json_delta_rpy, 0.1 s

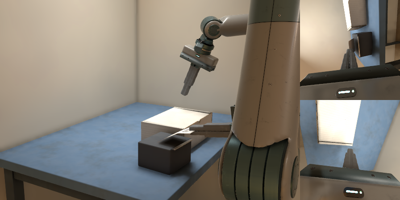R 714 71 148, 31 21 -93, 75 54 37, 0. L 353 248 124, 85 50 -18, -16 -9 -98, 0. Base. Camera -423 738 412, 89 -41 -22, -42 -91 0

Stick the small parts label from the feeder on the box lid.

{"left": {"position": {"x": 0.3, "y": -0.3, "z": 0.6}}}
